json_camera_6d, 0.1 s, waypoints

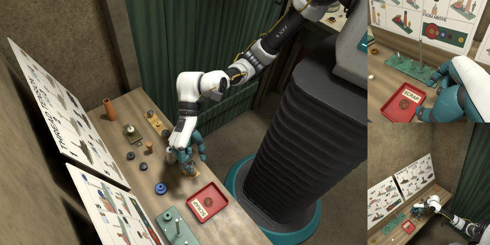R 36 116 705, 39 84 39, -67 55 -50, 23, tips 15 21 125, 15 74 126, 7 44 74, -10 40 66, -22 39 59. Base. Camera 774, -1 -59 -80
{"arm": {"position": [0.036, 0.116, 0.705], "rotation": [0.630, 0.071, -0.774, -0.674, 0.546, -0.498], "gripper": 0.023, "thumb": [0.015, 0.021, 0.125], "index": [0.015, 0.074, 0.126], "middle": [0.007, 0.044, 0.074], "ring": [-0.010, 0.040, 0.066], "little": [-0.022, 0.039, 0.059]}, "base": [0.000, 0.000, 0.000]}

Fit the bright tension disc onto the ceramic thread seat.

{"arm": {"position": [0.016, 0.084, 0.729], "rotation": [0.443, 0.148, -0.884, -0.859, 0.351, -0.372], "gripper": 0.023, "thumb": [0.015, 0.021, 0.125], "index": [0.015, 0.074, 0.126], "middle": [0.007, 0.044, 0.073], "ring": [-0.010, 0.040, 0.065], "little": [-0.021, 0.039, 0.059]}, "base": [0.000, 0.000, 0.000]}
